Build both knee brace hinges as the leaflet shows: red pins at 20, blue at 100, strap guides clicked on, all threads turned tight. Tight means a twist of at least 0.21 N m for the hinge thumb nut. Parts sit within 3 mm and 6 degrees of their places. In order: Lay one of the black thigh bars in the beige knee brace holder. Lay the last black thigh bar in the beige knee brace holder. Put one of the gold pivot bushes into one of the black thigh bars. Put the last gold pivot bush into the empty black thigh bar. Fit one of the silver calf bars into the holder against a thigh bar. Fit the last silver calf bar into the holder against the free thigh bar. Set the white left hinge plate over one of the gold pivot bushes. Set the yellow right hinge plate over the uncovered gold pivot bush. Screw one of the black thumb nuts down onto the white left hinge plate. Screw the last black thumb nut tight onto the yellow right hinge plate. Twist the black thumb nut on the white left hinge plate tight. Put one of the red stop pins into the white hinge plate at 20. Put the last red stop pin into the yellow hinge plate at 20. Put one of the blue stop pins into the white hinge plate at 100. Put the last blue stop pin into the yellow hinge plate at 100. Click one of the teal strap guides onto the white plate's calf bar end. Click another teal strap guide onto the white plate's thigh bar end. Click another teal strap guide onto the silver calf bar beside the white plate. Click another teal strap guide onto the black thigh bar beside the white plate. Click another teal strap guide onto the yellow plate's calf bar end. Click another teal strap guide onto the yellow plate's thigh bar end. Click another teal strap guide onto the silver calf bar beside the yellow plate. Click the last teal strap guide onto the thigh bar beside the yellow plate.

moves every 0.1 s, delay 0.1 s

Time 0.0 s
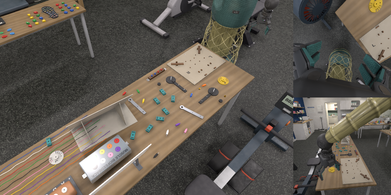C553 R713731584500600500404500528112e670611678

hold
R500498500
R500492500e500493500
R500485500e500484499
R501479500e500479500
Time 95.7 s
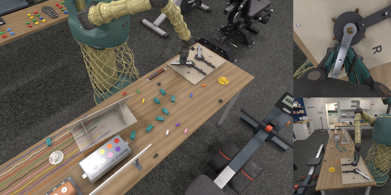C553 R580798573500600499501499400035e518643539

hold
hold
hold
R500497500501500499510
R500492500
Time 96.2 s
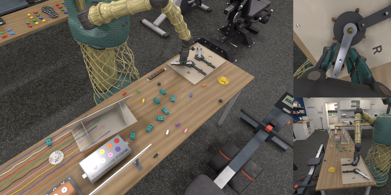C553 R580799573499600499501499400039e518644539

R500481500
R500472500
R500468500e488481491
R500469500
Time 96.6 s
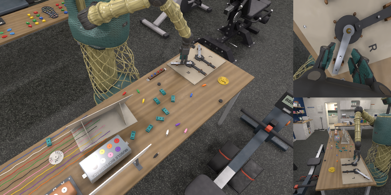C553 R580791573500600500501500400049e515638537

R500476499
R500485501
R500494501
hold
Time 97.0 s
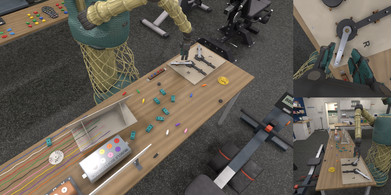C553 R580781573500600500501500400049e511631535

hold
hold
B500500499
B500500492
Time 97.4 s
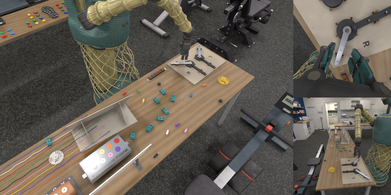C553 R580780573500600500501500400049e511631535

B500500479
B500500465
R499499498 B500500452
B500500441
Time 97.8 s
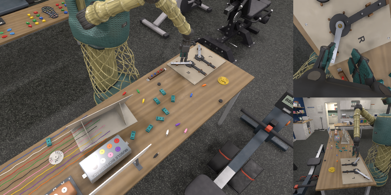C553 R576780564500600499495499400049e506631530

R499499499 B500500434
B500500429
B500500428
R500500500 B500500430
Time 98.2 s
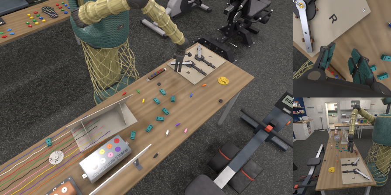C553 R561780533500600500476500403049e485631514

B500500435
B500500442
B500500453
B500500466
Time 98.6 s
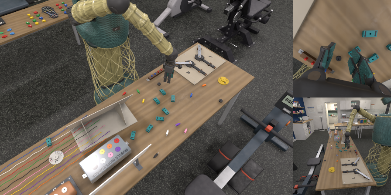C553 R540780506500600500457500410049e462631502

R501500502 B500500480
hold
R502500502
hold
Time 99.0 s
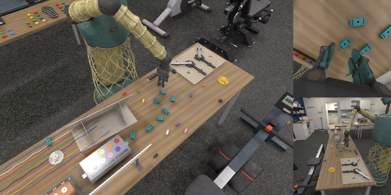C553 R532780499500600500451500413049e453631500

hold
hold
R496497498
R490493496
